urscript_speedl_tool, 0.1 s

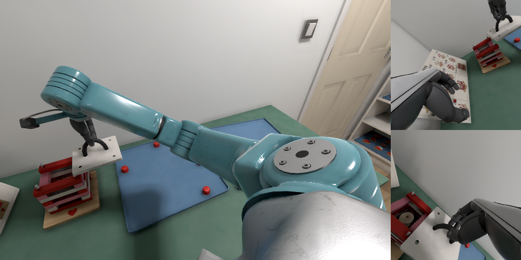R -304 351 419, 0 100 0, -45 0 89, 8, tips 15 34 125, 24 57 126, 6 57 126. L -385 335 65, 0 100 -1, 77 0 -64, 50, tips 15 -14 124, 21 -79 125, 4 -79 125. Base. Head -59 37. Camera 559, 0 60 80, 100 0 0

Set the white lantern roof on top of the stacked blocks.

speedl(in_tool([0.162, 0.001, -0.003, 0.00, 0.00, 0.00]), a=5) # right
rq_move(255) # right
set_thumb([0.000, 0.000, 0.000]) # right
set_index([0.000, 0.000, 0.000]) # right
set_middle([0.000, 0.000, 0.000]) # right
speedl(in_tool([0.000, 0.000, 0.000, 0.00, 0.00, 0.00]), a=5) # left
rq_move(122) # left
set_thumb([0.000, 0.000, 0.000]) # left
set_index([0.000, 0.000, 0.000]) # left
set_middle([0.000, 0.000, 0.000]) # left
set_base([0.000, 0.000, 0.00])
set_head([0.00, 0.00])
